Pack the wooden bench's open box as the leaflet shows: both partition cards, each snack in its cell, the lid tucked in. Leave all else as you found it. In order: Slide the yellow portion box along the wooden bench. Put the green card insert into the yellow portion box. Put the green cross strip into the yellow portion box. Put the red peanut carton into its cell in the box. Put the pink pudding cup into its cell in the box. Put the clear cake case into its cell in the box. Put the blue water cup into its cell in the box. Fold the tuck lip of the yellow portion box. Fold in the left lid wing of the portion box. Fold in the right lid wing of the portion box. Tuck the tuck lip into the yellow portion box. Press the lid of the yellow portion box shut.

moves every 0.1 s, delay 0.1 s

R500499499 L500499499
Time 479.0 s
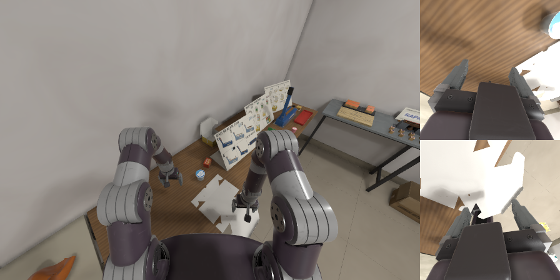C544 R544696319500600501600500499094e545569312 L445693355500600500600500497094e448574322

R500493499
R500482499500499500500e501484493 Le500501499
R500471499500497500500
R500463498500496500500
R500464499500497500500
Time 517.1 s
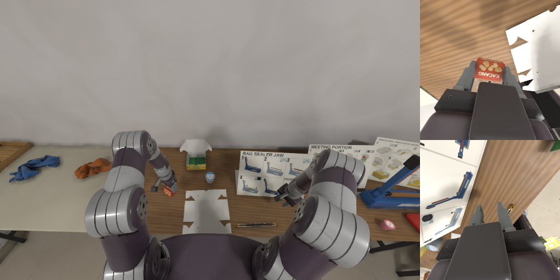C544 R602697330500599510551509414034e583578299 L443693348501600500584500446060e447573316

R551499477496513500500
R550499477497513500500
R550498477497513500500
R549498477496513500500
R546498479496512500500
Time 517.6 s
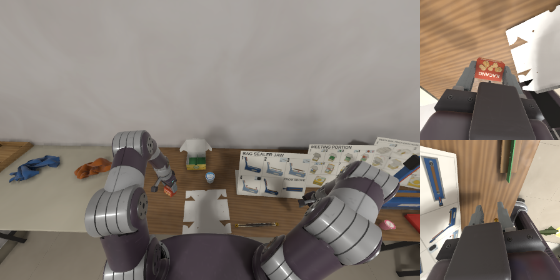C544 R629697317500600504528504404034e599581292 L443693348500600500584500446060e447573316

R538498482497510500500
R529499487498508499500
R514499493
hold
hold
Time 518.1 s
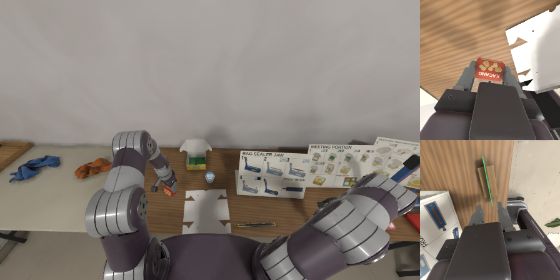C544 R646697310500600500512500401034e607587288 L443693348500600500584500446060e446573317

hold
R500499499
hold
hold
hold
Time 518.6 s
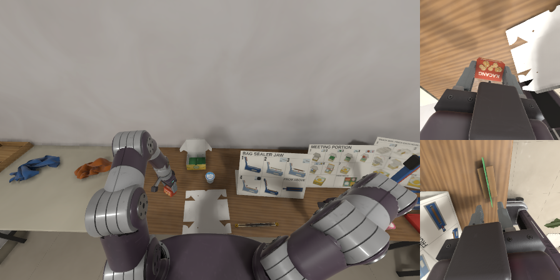C544 R647697310500600500513500401034e607587288 L443693348500600500584500446060e446573317

hold
hold
R498498500
hold
R498499499
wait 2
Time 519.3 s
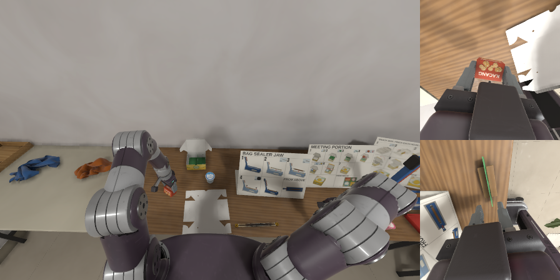C544 R646697310500600500513500401034e607586288 L443693348500600500584500446060e447573317

R501512499
R502526498
R502534498
R501534498
R500531498
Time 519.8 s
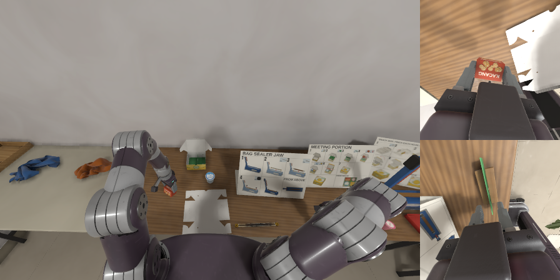C544 R647708309500600500513500401034e610594289 L443693348500600500584500446060e446573317

R499524499
R499513499
hold
R499499499
hold
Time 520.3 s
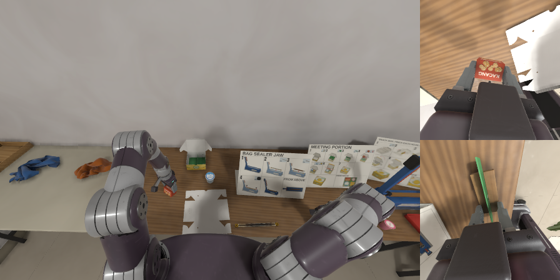C544 R647717309500600500513500401034e612603290 L443693348500600500584500446060e446573316

hold
hold
R499499499500500500466
hold
hold
hold
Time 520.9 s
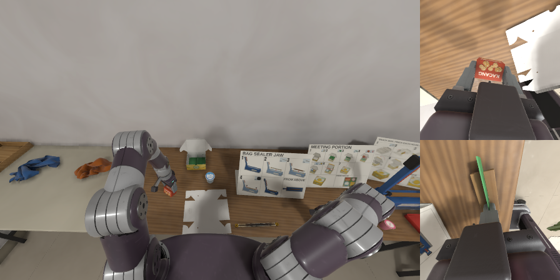C544 R647717309500600500513500401001e612603290 L443693348500600500584500446060e446573317

hold
hold
R499486500
R499472500
R500462499500496500500
R499459499500492501500
